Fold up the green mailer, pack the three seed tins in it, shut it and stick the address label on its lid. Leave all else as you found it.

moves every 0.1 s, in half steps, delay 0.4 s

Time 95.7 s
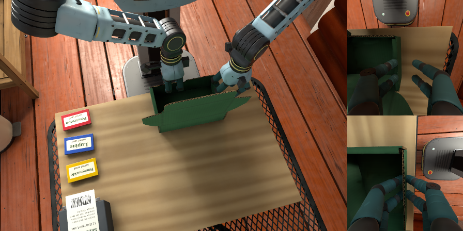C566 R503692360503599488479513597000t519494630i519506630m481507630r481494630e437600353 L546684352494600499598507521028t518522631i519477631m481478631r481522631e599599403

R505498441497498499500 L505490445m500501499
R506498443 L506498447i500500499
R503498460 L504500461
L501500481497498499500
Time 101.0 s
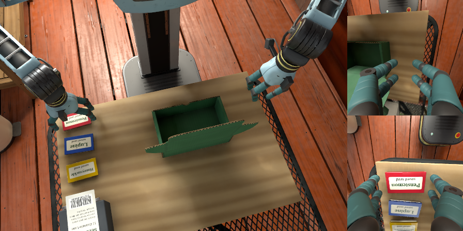C566 R424697335500600500596500528101t519441631i519559631m481559631r481441631e373627390 L566668342483598497596517522028t518522631i519477631m481477631r481522631e608602413

Rt500505500i500496500m500495500r500505500
hold
Rt500505500i500495500m500495500r500505500
Rt500505500i500495500m500495500r500505500
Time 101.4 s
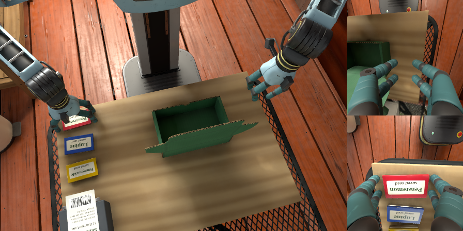C566 R424700335500600500596500528102t519441631i519559631m481559631r481440631e373627390 L566668342483598497596517522028t518522631i519477631m481477631r481522631e608602413

Rt500505500i500495500m500495500r500505500
Rt500505500i500494500m500495500r500505500
Rt500505500i500494500m500494500r500505500
Rt500499500i500494500m500499500r500505500
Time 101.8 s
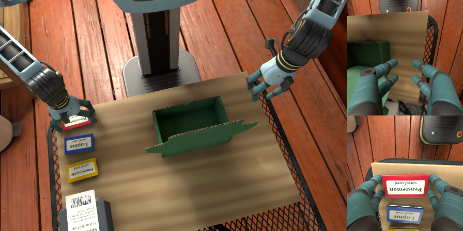C566 R424700335500600500596500528094t519446631i519556631m481555631r481445631e374627390 L566668342483598497596517522028t518522631i519477631m481477631r481522631e608602413

Rt500503501i500495501m500495501
Rt500509501i500487502m500486502r500513502
Rt500515501i500479502m500478501r500521501
Rt500516500i500477500m500476500r500523500
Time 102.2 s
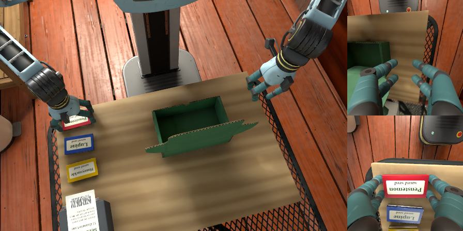C566 R424700335500600500596500528087t519449631i519553630m481552631r481449631e374627390 L566668342483598497596517522028t518522631i519477631m481477631r481522631e608602413

Ri500477500m500476500
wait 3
R499504503
hold
R499500503
R499482503
R506462499500496500500
R543444484500478500500
R588440465500458500500
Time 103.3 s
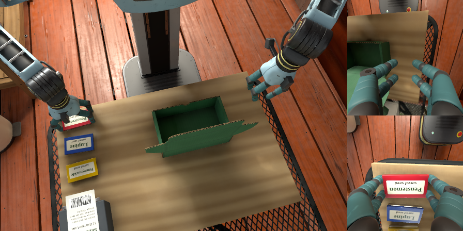C566 R424700335500600500596500528084t519451631i519551631m481551631r481451631e373627390 L566668342483598497596517522028t518522631i519477631m481477631r481522631e608602413

R622440448500442500500
R637440443500434500500
R640440443500430500500
R642440447499430498500
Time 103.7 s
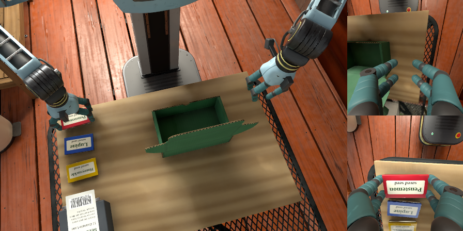C566 R426695335500600500595500531084t519451631i519551631m481551631r481451631e374626389 L566668342483599497596517522028t518522631i519477631m481477631r481522631e608602413

R643448458499426498500
R648456471499424498500
R651470494499418498500e619476439
R656482516499414498500 L499500503
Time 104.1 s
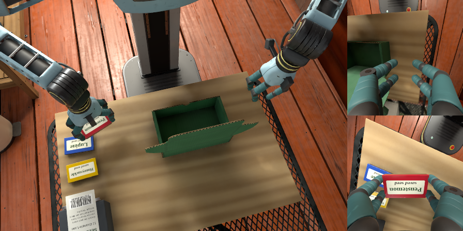C566 R447686325499600500578500562084t519451631i519551631m481551631r481451631e387617370 L566668342483599497596517522028t518522631i519477631m481477631r481522631e608602413

R657490532499410498500
R656496537499410498500
R654500538499420498500
R650504535499436498500
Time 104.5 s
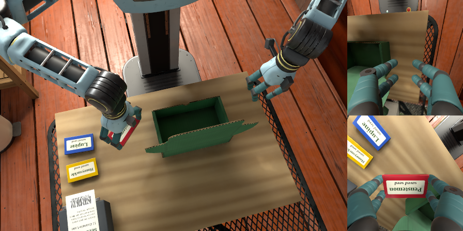C566 R471678319499600501544500590084t519451631i519551631m481551631r481451631e406612357 L566668342483599497596517522028t518522631i519477631m481477631r481522631e608602413

R643508535499460498500
R637510531
R632514531498494496500
R624514529
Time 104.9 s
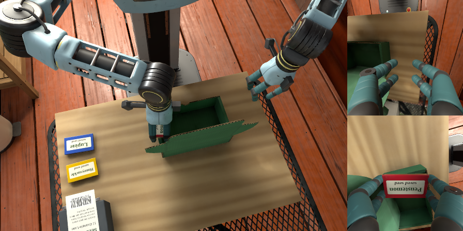C566 R497677323499600501495499600084t519451631i519551631m481551631r481451631e427611350 L566668342483598497596517522028t518522631i519477631m481477631r481522631e608602413

R586510522
hold
hold
R500500500
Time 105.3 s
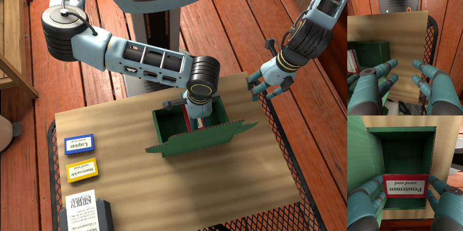C566 R521679328499600501477499597084t519451631i519551631m481551631r481451631e449614350 L566668342483598497596517522028t518522631i519477631m481477631r481522631e608602413

hold
hold
hold
R495518498
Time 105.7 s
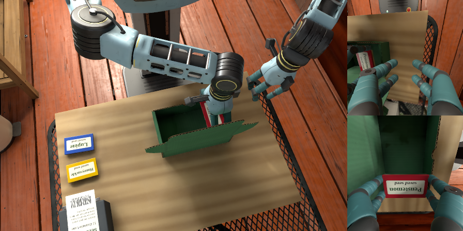C566 R533680331499600500477500597084t519451631i519551631m481551631r481451631e460616352 L566668342483598497596517522028t518522631i519477631m481477631r481522631e608602413

R494540497
R495562496
R498570496
R499568498
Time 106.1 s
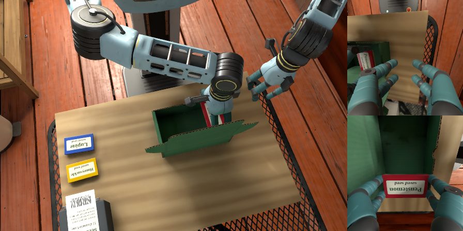C566 R533680331500600500477500597084t519451631i519551631m481551631r481451631e460616353 L566668342483598497596517522028t518522631i519477631m481477631r481522631e608602413

R497560499
R497548499
R496538502
R496524502
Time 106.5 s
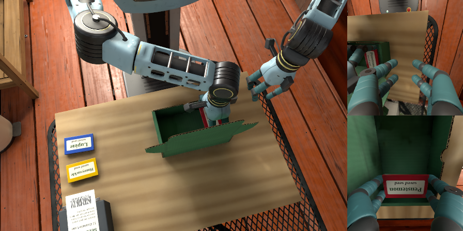C566 R533689330500600500478500597084t519451631i519551631m481551631r481451631e460621352 L566668342483598497596517522028t518522631i519477631m481477631r481522631e608602413

hold
R498502501
hold
hold
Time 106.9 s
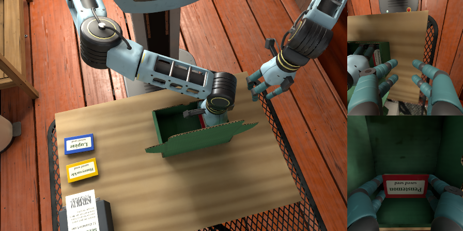C566 R533698329500600500478500597084t519451631i519551631m481551631r481451631e461625352 L566668342483598497596517522028t518522631i519477631m481477631r481522631e608602413

R498500501
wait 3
Rt500513500i500480500m500480500r500519500
Rt500505501i500492501m500492501r500508501
Rt500499500i500501500m500501500r500499500
Rt500497500i500503500m500503500r500497500
Ri500502500m500502500
hold
hold
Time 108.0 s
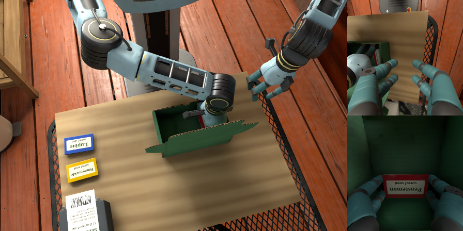C566 R533699329500600500478500597086t519450631i519552631m481552631r481450631e461626352 L566668342483598497596517522028t518522631i519477631m481477631r481522631e608602413

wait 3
R498496501
R496476502
R497448504
R494422506i500499500m500499500
R488412507t500499500
R466412504
R439422501i500499500m500499500
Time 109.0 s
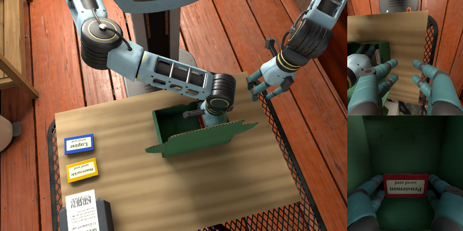C566 R533698329500600500478500597090t519448631i519554631m481554631r481448631e461626352 L566668342483598497596517522028t518522631i519477631m481477631r481522631e608602413

R402440491
R370460481
R351474475
R341482474501502502500
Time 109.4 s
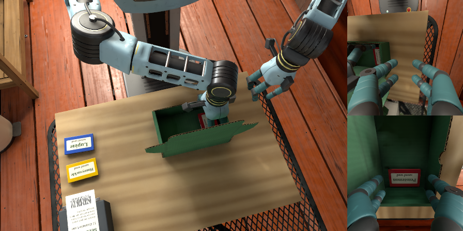C566 R531685330500600499477501597090t519447631i519553631m481553631r481448631e458618351 L566668342483598497596518522028t518522631i519477631m481477631r481522631e608602413

R336490470501532502500
R334500466501570502500
R333506462503602501500e374500536
R332510461503616501500e380504543
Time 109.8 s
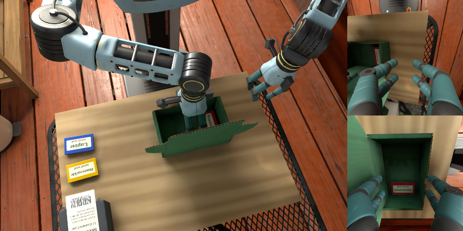C566 R512677328501600499478501597089t519447631i519553631m481553631r481448631e438613349 L566668342483598497596518522028t518522631i519477631m481477631r481522631e608602413

R332514465503620501500e389508550
R335518470501618502500
R337526478501612502500
R340530485501608502500
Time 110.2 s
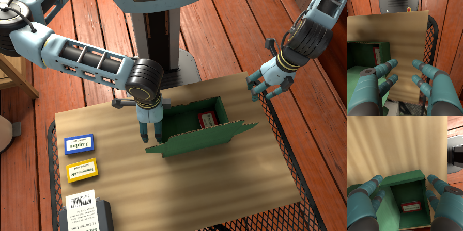C566 R485676322501600499508501600089t519447631i519553631m481553631r481448631e415612353 L566668342483598497596518522028t518522631i519477631m481477631r481522631e608602413

R341534487501604502500
R345536490501602502500
R384528494501576502500
R431516498501544502500
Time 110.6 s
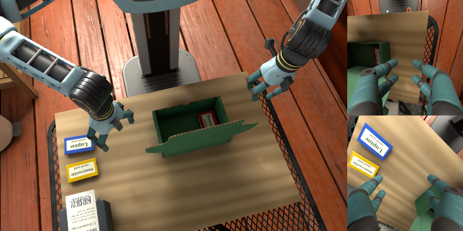C566 R458679317501600499569500573089t519447631i519553631m481553631r481448631e396614363 L566668342483598497596517522028t518522631i519477631m481477631r481522631e608602413

R473506501
hold
hold
hold
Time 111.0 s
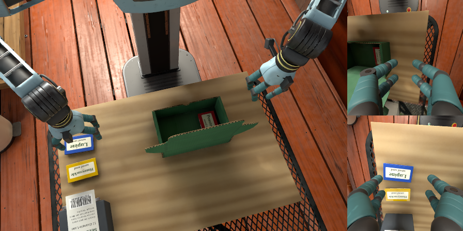C566 R433684315501600499597499524089t519447631i519553631m481553631r481448631e384620374 L566668342483598497596517522028t518522631i519477631m481477631r481522631e608602413

R498528501500502500500t500494500i500506500m500506500r500493500
R498556501500504500500
R497570499e508510489
R498564501e508508489
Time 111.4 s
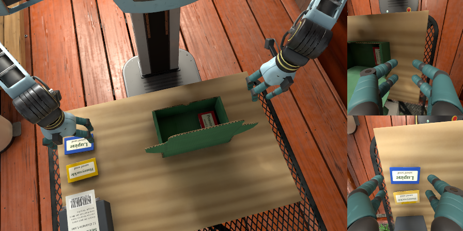C566 R430685315500600500599500517089t519447631i519553631m481553631r481448631e383621375 L566668342483598497596517522028t518522631i519477631m481477631r481522631e608602413

R498552501e510504488
R499542503e507506492
R499526503
hold
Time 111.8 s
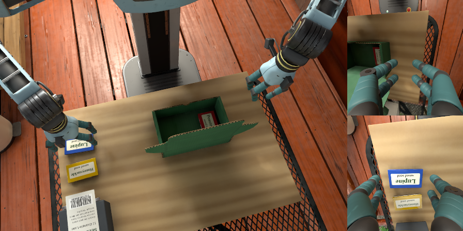C566 R429692315500600500599500515100t519442631i519558631m481558631r481441631e383622374 L566668342483598497596517522028t518522631i519477631m481477631r481522631e608602413

hold
hold
Rt500505500i500494500m500494500r500505500
R501502502
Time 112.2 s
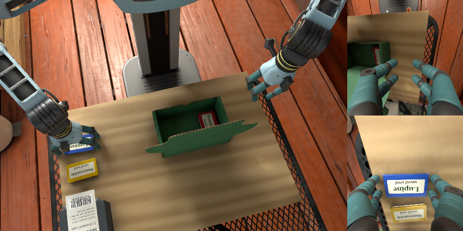C566 R429700314500600500599500515101t519441631i519559631m481559631r481441631e384623373 L566668342483598497596517522028t518522631i519477631m481477631r481522631e608602413

Rt500505500i500494500r500505500
Rt500505500i500494500m500494500r500505500
Rt500506500i500494500m500494500r500505500
Rt500506500i500494500m500494500r500505500
Rt500501500i500493500m500498500r500506500
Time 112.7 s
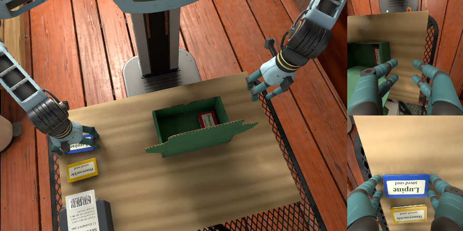C566 R429700314500600500599500515095t519444631i519556631m481555631r481443631e384623373 L566668342483598497596517522028t518522631i519477631m481477631r481522631e608602413

Ri500498501
Rt500504501i500495501m500495501r500504501
Rt500510501i500486501m500486501r500512501
Rt500516501i500478501m500478501r500520501
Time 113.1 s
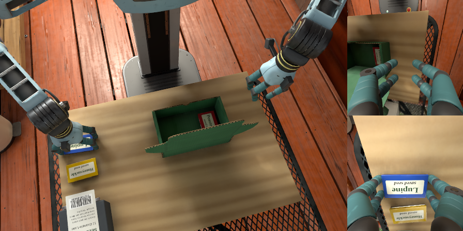C566 R429700314500600500599500515087t519448631i519552630m481552630r481447631e384623373 L566668342483598497596517522028t518522631i519477631m481477631r481522631e608602413

Rt500517500i500475500m500475500r500524500
hold
hold
R499504503
hold
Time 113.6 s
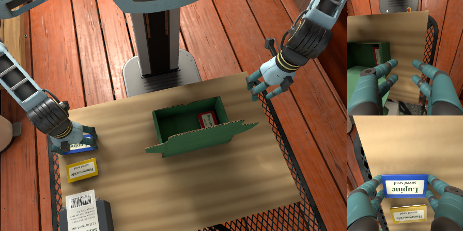C566 R429700314500600500599500515084t519449631i519550631m481550631r481449631e384623373 L566668342483598497596517522028t518522631i519477631m481477631r481522631e608602413

hold
R499506503
R499494503
R499474503
R525452505500482500500
R570434508500452500500
R615428511500424500500
R640428511500408500500
R647430512500402500500
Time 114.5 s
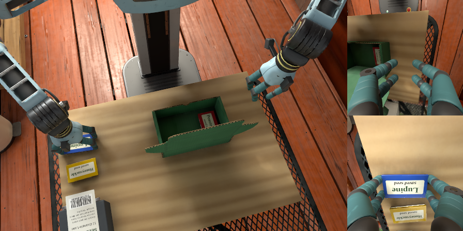C566 R429699315500600500599500515084t519450631i519550631m481550631r481450631e384623373 L566668342483598497596517522028t518522631i519477631m481477631r481522631e608602413

R646430515500400500500e588460439
R649442520500402500500
R654462529500404500500
R657482534500406500500
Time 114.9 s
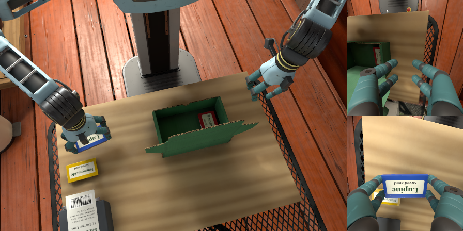C566 R444688315500600500587500549084t519450631i519550631m481550631r481450631e390619367 L566668342483599497596517522028t518522631i519477631m481477631r481522631e608602413

R659492540502408499500
R659496540501410497500
R657498539501414497500
R651506537499432498500e632504484
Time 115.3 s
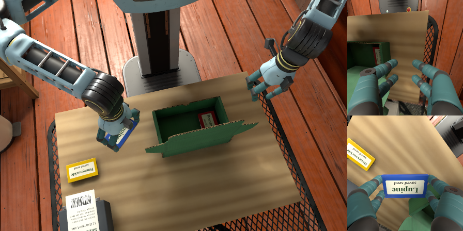C566 R469678318499600500547501588084t519450631i519550631m481550631r481450631e405613357 L566668342483599497596517522028t518522631i519477631m481477631r481522631e608602413

R641518531499458498500
R612522524
R567516514
hold
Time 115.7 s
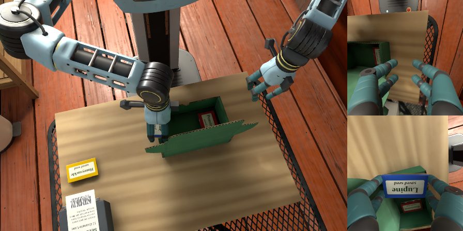C566 R496677324499600501495499600084t519450631i519550631m481550631r481450631e426613350 L566668342483598497596517522028t518522631i519477631m481477631r481522631e608602413

hold
hold
hold
hold
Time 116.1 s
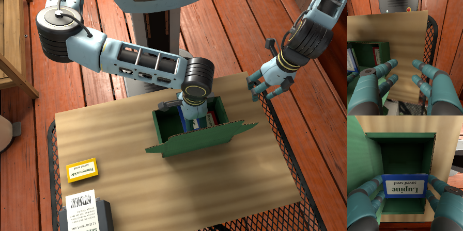C566 R517680328498600501476499597084t519450631i519550631m481550631r481450631e444614349 L566668342483598497596517522028t518522631i519477631m481477631r481522631e608602413

hold
R497498499
hold
R497498499
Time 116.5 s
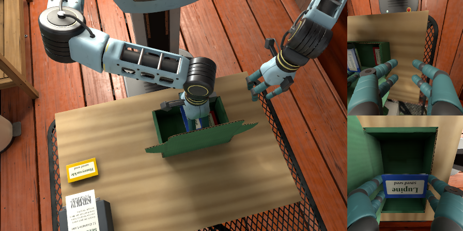C566 R518680328499600500477500597084t519450631i519550631m481550631r481450631e445615349 L566668342483598497596517522028t518522631i519477631m481477631r481522631e608602413

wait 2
R498518496
R499540494499500498500
R499560494
R499570494
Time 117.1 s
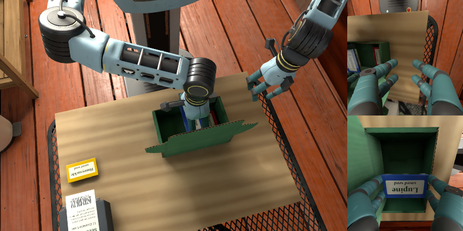C566 R518680327500600500477500597084t519450631i519550631m481550631r481450631e445615349 L566668342483598497596517522028t518522631i519477631m481477631r481522631e608602413

R498568496
R497560499
R498548501
R498538501
